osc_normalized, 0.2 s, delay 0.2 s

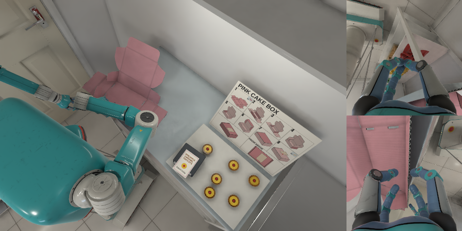R 341 75 946, 38 0 -92, -64 72 -27, 36, tips 0 -25 123, 25 0 123, 0 25 123, -24 0 123. L 277 329 798, 28 -33 -90, 53 84 -14, 1, tips 0 7 123, 9 0 124, 0 -8 123, -100 0 105. Base. Camera 115 -464 1886, 36 22 -91, 53 -85 0

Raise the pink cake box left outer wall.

[0.000, 0.000, 0.000, 0.000, 0.000, 0.000, 0.42, 0.000, 0.000, 0.000, 0.000, 0.000, 0.000, 0.000, 0.000, 0.000, 0.000, 0.000, 0.000, 0.000, 0.000, 0.000, 0.000, 0.000, 0.000, 1.00, 0.000, 0.000, 0.000, 0.000, 0.000, 0.000, 0.000, 0.000, 0.000, 0.000, 0.000, 0.000, 0.000, 0.000, 0.000]
